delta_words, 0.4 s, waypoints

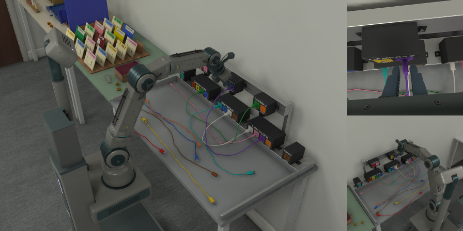R 244 1034 1564, 43 86 27, 54 0 -84, 18. Base. Camera 1279, -1 62 79, 100 2 0

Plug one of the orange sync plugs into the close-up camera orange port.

R left 71 up 15 away 13 ccw 9 close 1
